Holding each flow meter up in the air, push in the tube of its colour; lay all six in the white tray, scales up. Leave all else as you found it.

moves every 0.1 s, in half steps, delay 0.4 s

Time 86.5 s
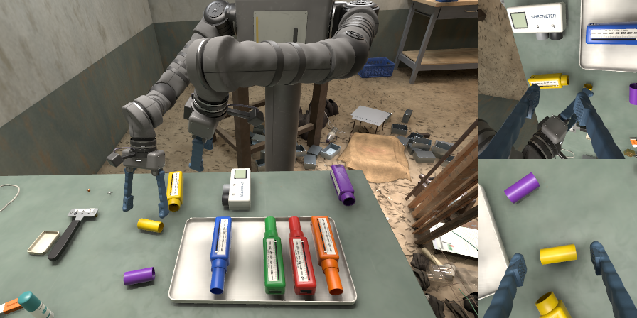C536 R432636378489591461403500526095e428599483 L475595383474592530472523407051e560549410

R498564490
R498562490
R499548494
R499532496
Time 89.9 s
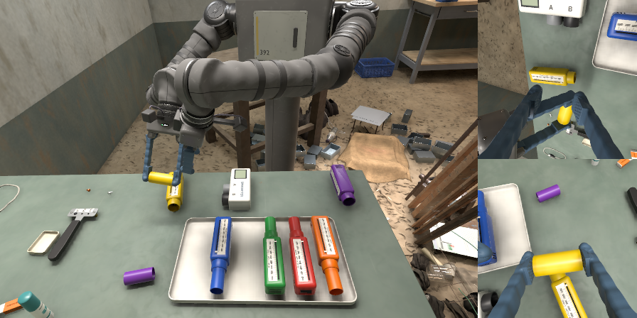C536 R448617390479581446402484515064e425602490 L467604391472590533484530406047e555557413

hold
hold
R502500500500498498500
hold
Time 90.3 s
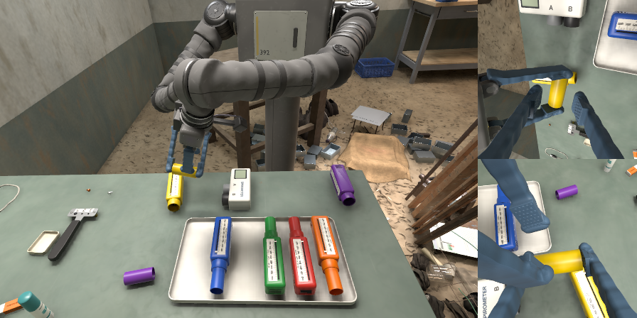C536 R460615393478579443403481511064e428604488 L466604391472590533483530406045e554556414

hold
R500500500500500500500
hold
hold
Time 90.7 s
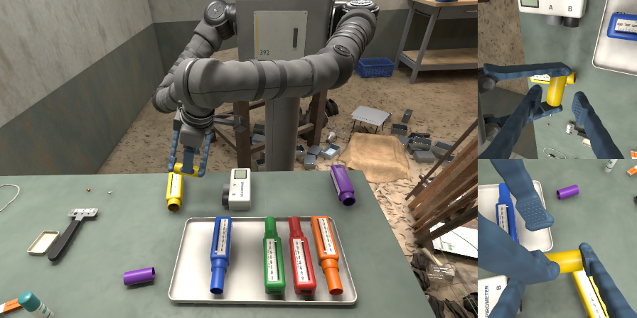C536 R461615393478579443402481511064e429604487 L466604391472590533484529406045e555557413

L498508502
L495516507
L491534514
L486548519498502500500
L482558522
L482560520
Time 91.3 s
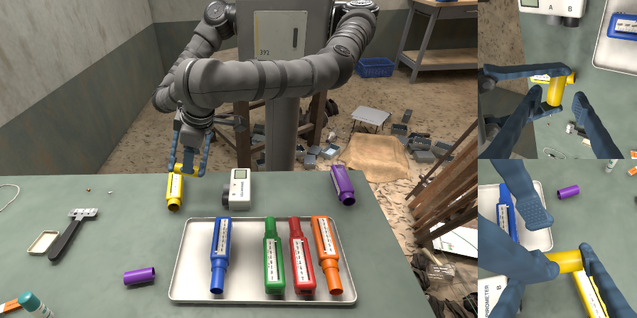C536 R461615393478579443402481511064e429604487 L466604391472590533484529406045e555557413

L485550518
L488536513
L493520508
hold
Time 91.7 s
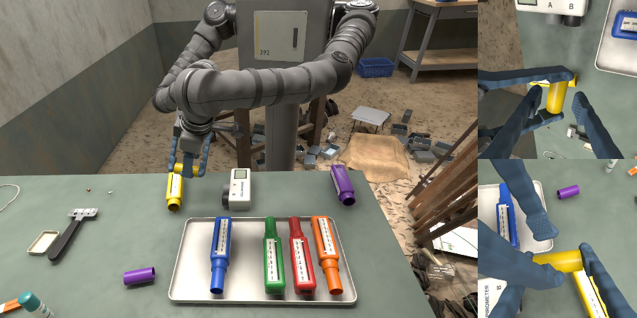C536 R461615393478579443402481511064e429604487 L464610393472590533484529406045e554561414

hold
L498502500
L500502500500500500469
hold
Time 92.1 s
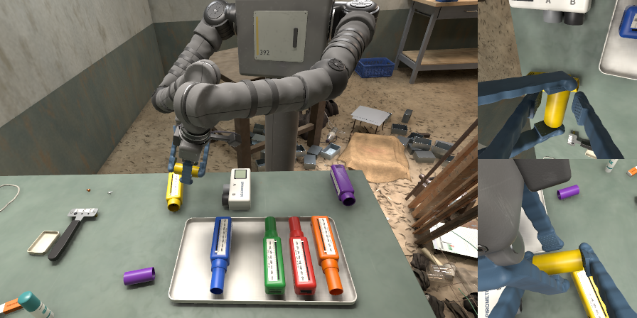C536 R461615393478579443402481511064e429604487 L462617396472590532483529406045e553565415

hold
L500500500
hold
hold
hold
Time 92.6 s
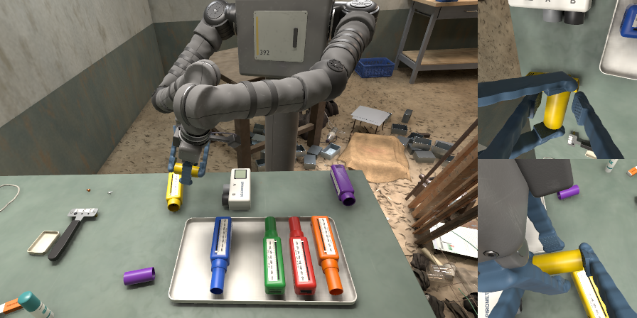C536 R461615393478579443402481511064e429604487 L462617396472590532483529406044e553565415

hold
R500500500500500500519
hold
hold
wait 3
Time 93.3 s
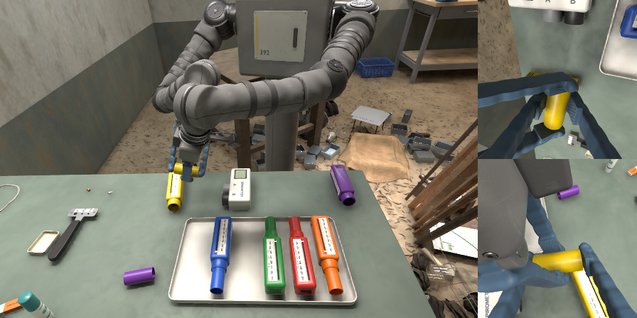C536 R461615393478579443402481511064e429604487 L462617396472590532483529406027e553565415

R501496504 L504492499
R505486511 L511480495
R509470523 L528454488
R514450536 L546426478
R515444540500500500492 L563396468
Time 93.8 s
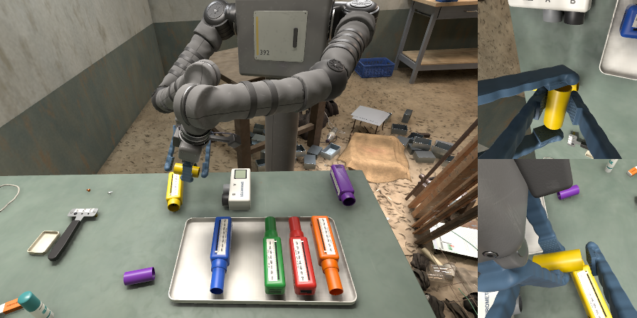C536 R461615393478579443402481511083e429604487 L462617396472590532483529406027e553565415

R513450538 L576376463
R495474534506498501500 L586364454
R482502529513494495500 L589356456
R460536531526490490500 L588354460
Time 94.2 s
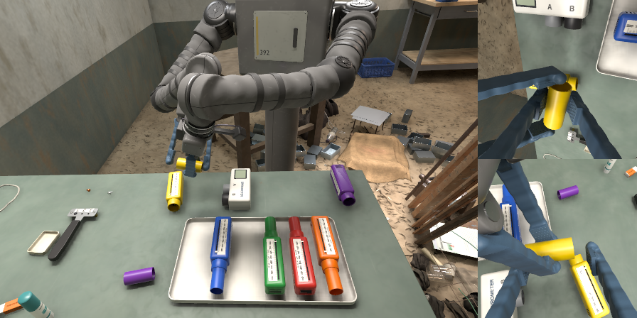C536 R464609397479579442402482511084e428602486 L467608394471590532484529406027e559561412

R434568543540484485500e458498550 L587354458
R418590555549480481500e453500564 L587354458
R410602565553476478500e456504569 L585356459
R417606561548478477500e467508563 L584358461
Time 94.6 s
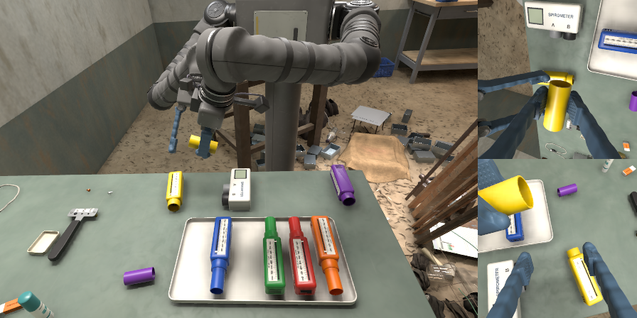C536 R462607403481582446402482508075e425600488 L480586387471590532484528405027e568548407

R434604551539482481500e483518553 L582364462
R455590537526488486500e498524539 L571380468
R474572522515494493500e508526527 L558404473
R488548511e510522516 L539436483
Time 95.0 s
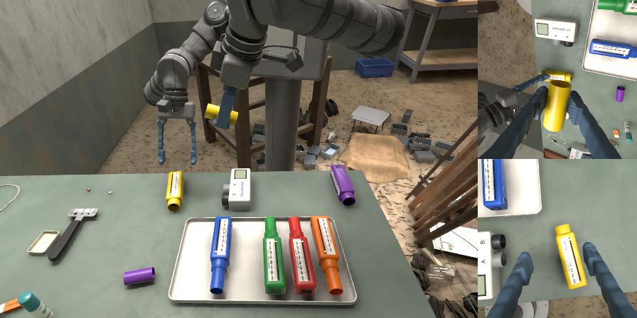C536 R449622411495595468401493493075e418600498 L494564380471590532484528406026e575533407

L522464489
hold
hold
L500500500
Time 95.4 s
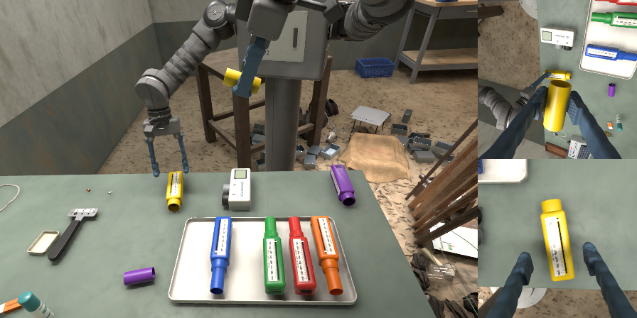C536 R443635416503598479401501487075e418604503 L504547375471590533483529406027e576520410

hold
hold
hold
R500508498
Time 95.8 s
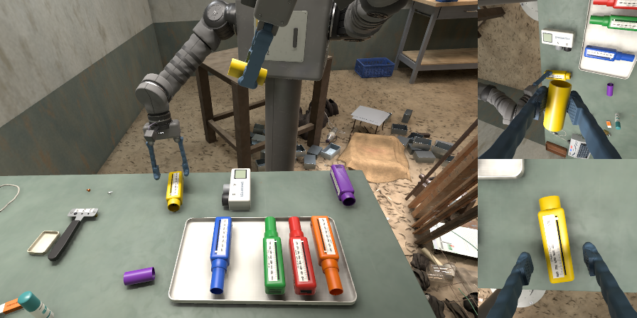C536 R443636416503598479401500487075e419605503 L505545375472590532483529406027e575518411

R500520498
R501540496
R501556496500500502500
R501564496e531538512
R501560496
R502548498
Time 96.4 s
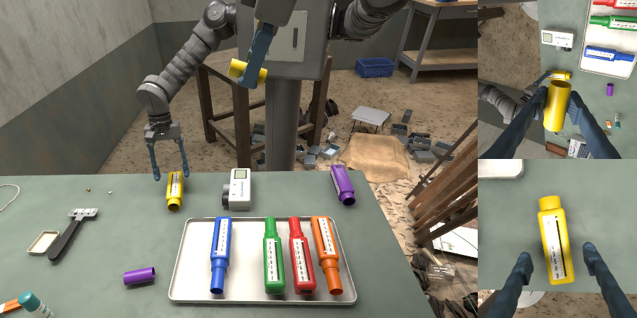C536 R443638416503598479401500487075e419606503 L505545375472590532483529406027e575518411

R502532498
R500518498
hold
hold
